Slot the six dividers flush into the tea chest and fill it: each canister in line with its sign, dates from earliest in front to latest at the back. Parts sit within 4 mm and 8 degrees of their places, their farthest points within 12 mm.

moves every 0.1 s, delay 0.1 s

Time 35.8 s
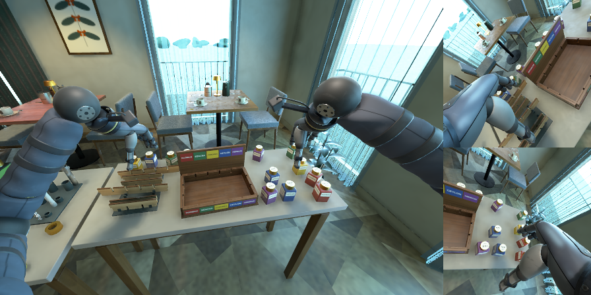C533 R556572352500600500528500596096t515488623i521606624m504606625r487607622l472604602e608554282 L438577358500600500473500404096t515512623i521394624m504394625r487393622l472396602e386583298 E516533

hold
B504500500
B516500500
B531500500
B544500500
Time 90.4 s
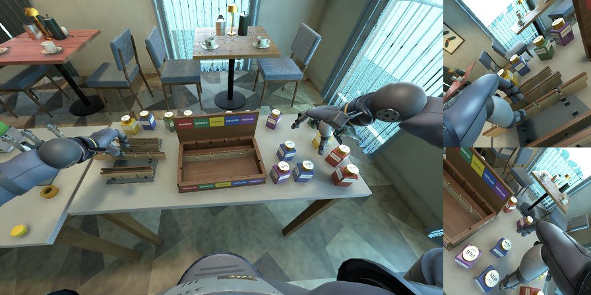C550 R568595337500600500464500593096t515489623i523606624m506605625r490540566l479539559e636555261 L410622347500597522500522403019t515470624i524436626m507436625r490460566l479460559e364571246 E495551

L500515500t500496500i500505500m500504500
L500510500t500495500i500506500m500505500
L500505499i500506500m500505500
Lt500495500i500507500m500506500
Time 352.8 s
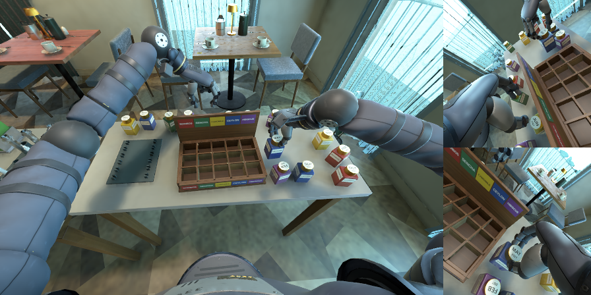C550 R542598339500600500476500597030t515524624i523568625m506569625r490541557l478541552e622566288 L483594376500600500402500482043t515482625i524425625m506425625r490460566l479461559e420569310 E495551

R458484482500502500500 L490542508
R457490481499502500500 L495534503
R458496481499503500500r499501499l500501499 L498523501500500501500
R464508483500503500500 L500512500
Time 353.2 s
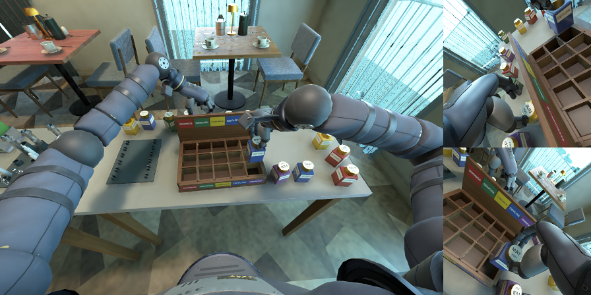C550 R523593331500600500480500598030t515524624i523568625m506569625r490542556l478542551e606567304 L480609378500600500402500482043t515482625i524425625m506425625r490460566l479461559e421575308 E495551

R472519487500502500500
R484522492
R493518497
R499511499
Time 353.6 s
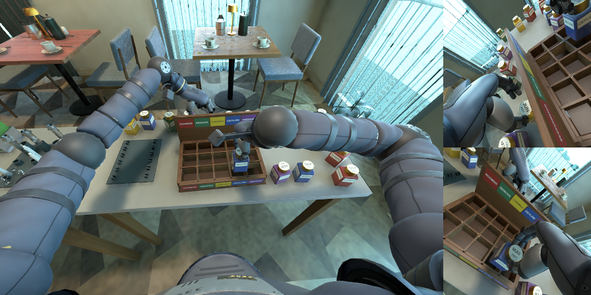C550 R515601328501600500481500598030t515524624i523568625m506569625r489542556l478542551e599571309 L480610378499600500402500482043t515482625i524425625m506425625r490460566l479461559e421575308 E495551

hold
R500500500500501500500
hold
R500499500
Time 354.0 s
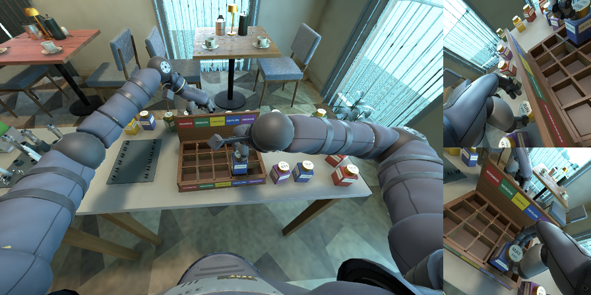C550 R515603328500600500482500598030t515524624i523568625m506569625r489542556l478542551e598573309 L480610378499600500402499482043t515482625i524425625m506425625r490460566l479461559e421575308 E495551

hold
hold
hold
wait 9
R500503500501498500500 L500507500500502499500
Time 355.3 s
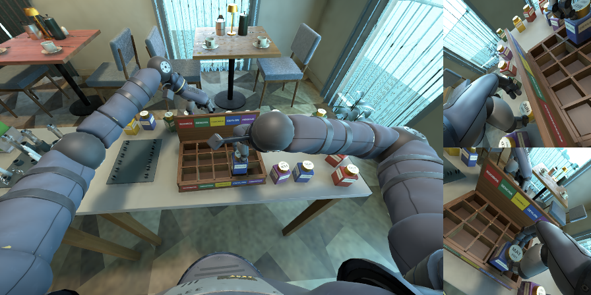C550 R515602328500600500482500598030t515524624i523568625m506569625r489542556l478542551e598573309 L480610378499600500402499482043t515482625i524425625m506425625r490460566l479461559e421575308 E495551

R499507500501497499500t499511498m501495499r500501500 L499515500500503499500
R499511500500498499500 L500518499
R499514500 L500515499t500495499i500503500m500504500
R500517500 L500510500t500494499i500504500m500505500
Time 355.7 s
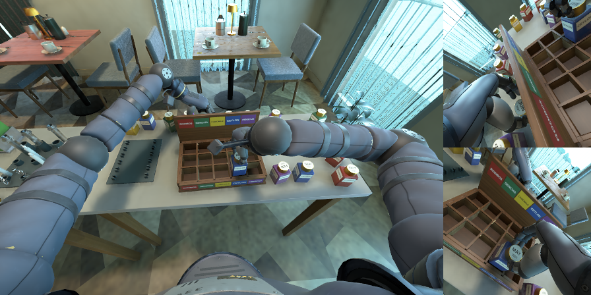C550 R515607328501600500479500598030t514524624i523568625m507569626r490543556l478542551e599575307 L480616378500600500401500485041t515481625i524425625m506425625r490460566l479461559e422578307 E495551

R501520499 L500505500t500495500m500505500
R501517499 Lt500497500i500504500m500505500
R500512500t502511498 Lt500497500i500504500m500505500
R499507500 Lt500502500i500504500m500499500
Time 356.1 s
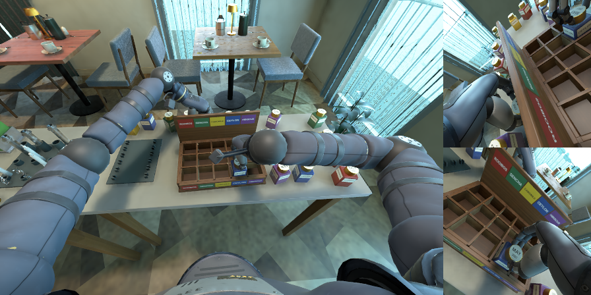C550 R515614328501600500479500598030t514524624i523568625m507569626r490543556l478542551e600578306 L480617378500600500401500485032t515477624i524430625m506431626r490460566l479461559e422579307 E495551

Rt501508498i500496499m500495498 Li500504500m500499500
R500500499t500503500i500499500m500498500 Lt500498499i500499500m500502499
R500498498t499499500i500501500m500501500 Lt501492499i500500499m500505499r500500499l500500499
R501490499t499498500i500502500m500503500 Lt501491499r500500497l501500497
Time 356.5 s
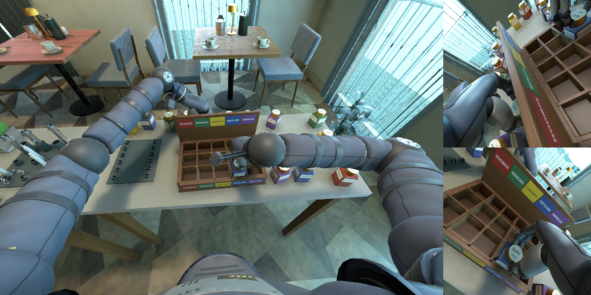C550 R515615327501600500479500598032t514523625i524569626m507570626r490543556l478542551e600579305 L480617378500600500401500485032t515477624i524431625m506431625r490460566l478461559e422579307 E495551

R502481502500499500500t499497500i500504500m500504500 L500499500t500494499i500501500
R512478513500495500500 L500491500t500494499i500502500r500500497
R524480523500490500500t500497500i500503500m500503500r500498504l501498503 L500481500t500494499i499504500m500505499r500500497l500500498
R537486526500488501500t501497500i500503500m500503500r500499503l501497504 L501467500t500493498l500500498
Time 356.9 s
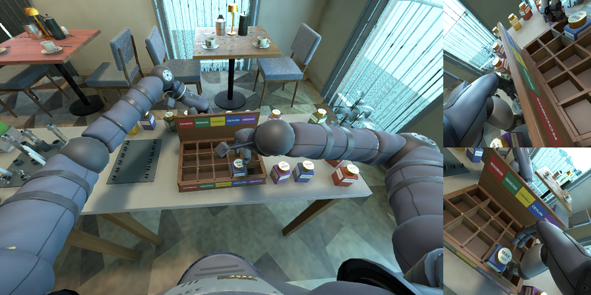C550 R521607333502600501472500596038t514520625i524573626m507574626r490543557l478542551e607572303 L480614378500600500401500485031t516476624i524431625m506431626r490460562l479461556e422577308 E495551

R546493521500488501500r500498507l500499504 L501457499t500492498m500506498r500500497l500500498
R550499507500487501500i500502500r500500504l500499502 L501450499t500490498r500500497l500499498
R550503493500487501500r500500504l500500502 L500448500t500489498i500504499l500499498
R544506479500488500500r500500502 L500447500m499506498r500499498l500499498e503468507
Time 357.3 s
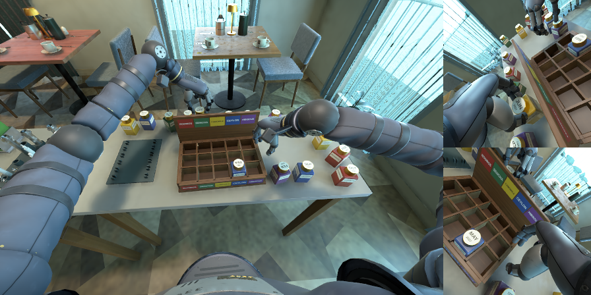C550 R538605337500600500456500590043t515518625i524575626m507576626r490541562l478540555e622567288 L480596378500600500401500485030t516476624i523431625m507431626r490460559l479460554e421571309 E495551

R536508472500489500500r500500502l501500502 L501447499r500499498l500499498
R523509475500491500500r500500502 L508450497500501500500
R513508482500493500500l501500502 L518454495499503500500
R506505491r500499501l500500502 L529463491499503500500r499499499l500499499
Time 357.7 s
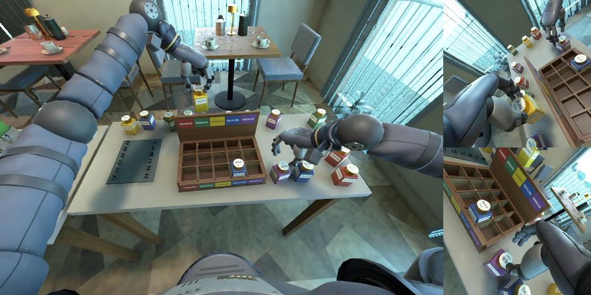C550 R552609326500600501442499582043t515518625i524575626m507576626r490541565l479540558e635559264 L484572377500600500401500487030t515476624i524432625m506431626r491459557l478459551e427554313 E495551

R502502498499499500500r500499501 L537472484500503500500
R500500500 L538484474500504500500
L533495466500504500500r500498499e501507500
L523510460500503500500e487518497
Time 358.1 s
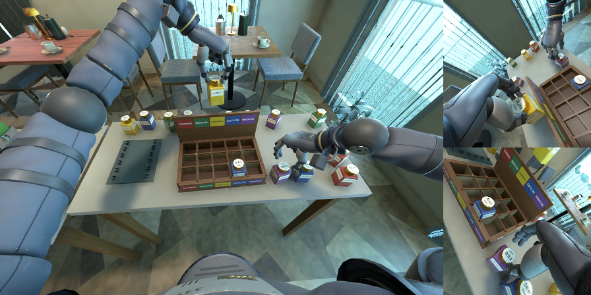C550 R553610326500600500441500581043t515518625i524575626m507576626r490540566l478540559e635558263 L500564366500600500400500492030t515476624i524432625m506431626r490458556l478458551e431553314 E495551

L513521457500503500500
L504531460500503500500
L498537465499503499500
L494542471499502499500
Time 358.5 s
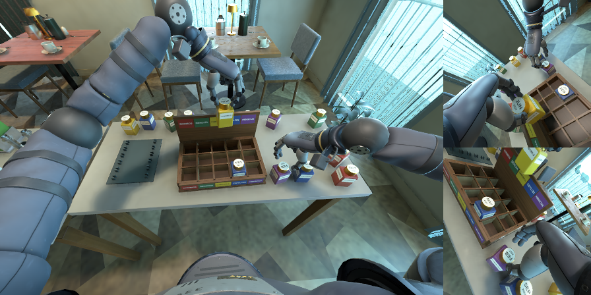C550 R553609326500600500442500581043t515518625i524575626m507576626r490540566l478540559e635558263 L503574351500600501400500496030t515476624i524432625m506431626r490457555l478458551e425562312 E495551

L492545476500502500500
L493545482500502500500
L495543489
L498534494499501500500
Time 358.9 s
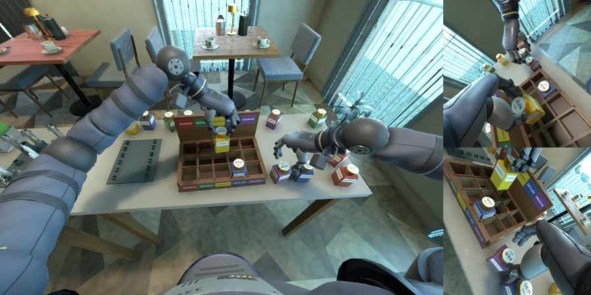C550 R553609326500600500442500581043t515518625i524575626m507576626r490540566l478540559e635558263 L500594341500600500400500499030t515476624i524432625m506431626r490457555l478458551e416576306 E495551

L499523498
L500512499
hold
hold
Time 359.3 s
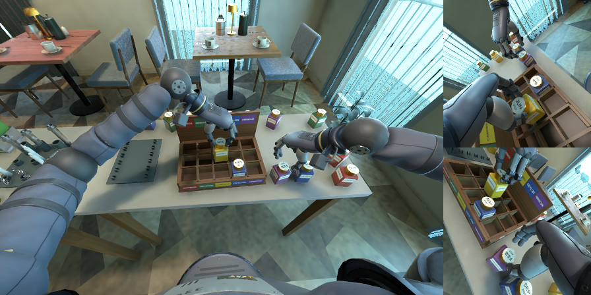C550 R553609326500600500442500581043t515518625i524575626m507576626r490540566l478540559e635558263 L500603340500600500400500499030t515476624i524432625m506431626r490457555l478458551e414583303 E495551

hold
R500508500 L499501500501503499500
R501515499 L499504500501505499500t499490498m501507497
R501517499 L499508500501504499500
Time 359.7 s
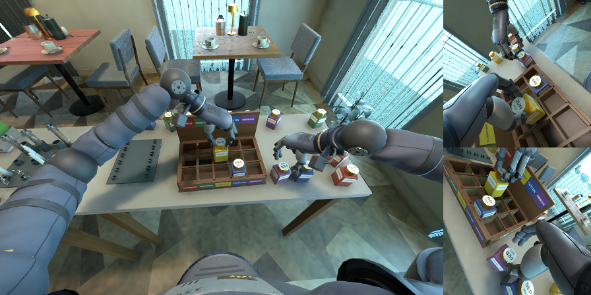C550 R553613325500600500441500581043t515518625i524575625m507576626r490540566l478540559e635559263 L500603340501600501400501503030t515476624i524432625m506431625r490457555l478458551e414583303 E495551

R500515500t500505500i500495500m499495500 L500512500
R500510500t500506500m499494500 L499518500
R500505500t500506500i500495500m500494500 L499522500
R500502500t500505500i500494500m500494500 L500520500e498506496
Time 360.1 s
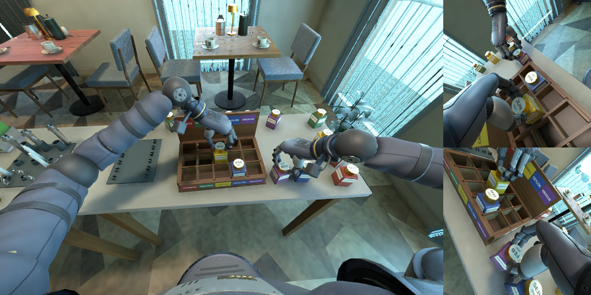C550 R553617325500600500442500581033t515523625i524571626m506571626r490540566l478540559e635560263 L499611340502600501400502505030t515476624i524432625m507431625r490457555l478458551e414587301 E495551

Rt500501500m500497500 L500514500
Rt500502499i500499500m500498499 L500508500
Rt501507498i499499499m500497498r500500499 L500504500t500492499m499505499
Rt501512498i499497499m500495498r500500497l501500498 Lt500497500i500501500m500502500
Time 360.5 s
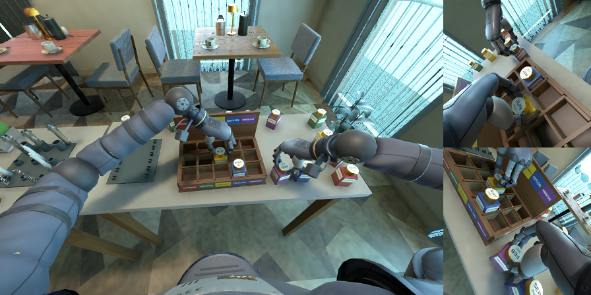C550 R553618326500600500442500581031t515523624i524569626m506569626r490540566l478540559e635560263 L500615340502600501400502505030t514476624i524432625m507431625r490457555l478458551e413588300 E495551

Rt501514497i499495499m500494498 L499498500t500501500i500499500m500499500
Ri500494499r500500497l501501497 L499490500500499500500t500502500i500498500m500498500
R500498500m500493498r500500497 L498481501501497500500t500502500i500497500m500498500
R500491500l501500498 L497469504501494500500
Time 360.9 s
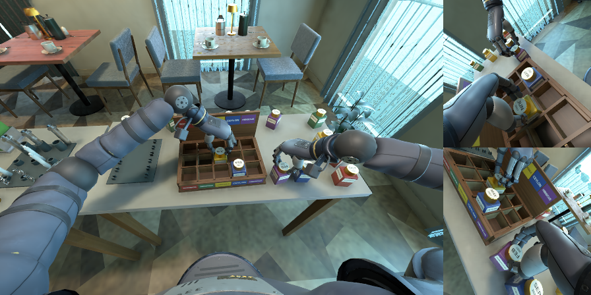C550 R553617325500600500442500581030t515525624i524569626m507569625r490540562l479540556e635560263 L499611341502600502400502503034t514478624i524430625m507429626r490457555l478458551e413587301 E495551

R499480500r500500497l500500498 L495460508501491500500t500503500i500496500m500496500r500501502l500501501
R496468500500501500500 L490456515501488501500i500496500m500496500r500502506l501502505
R490460501500503500500r500501497l500500498 L485458522502486501500t501503500r500502504l500502504
R477462503500505500500 L481466529502484500500r500502507l501502506
